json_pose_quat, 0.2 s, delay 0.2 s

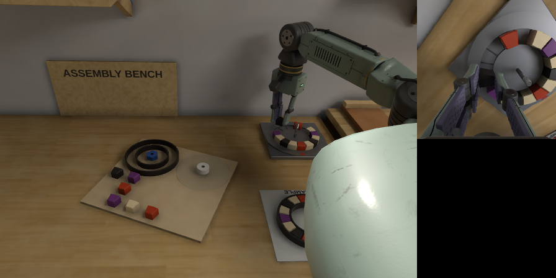R 857 -11 63, 0 0 -100, -72 -70 0, 21. Base. Camera 44 261 543, 82 -5 -57, -4 -100 3
{"arm": {"position": [0.857, -0.011, 0.063], "rotation": [0.000, -0.921, 0.389, 0.000], "gripper": 0.021}, "base": [0.000, 0.000, 0.000]}

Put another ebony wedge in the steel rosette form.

{"arm": {"position": [0.857, -0.011, 0.057], "rotation": [0.001, -0.922, 0.387, -0.001], "gripper": 0.017}}
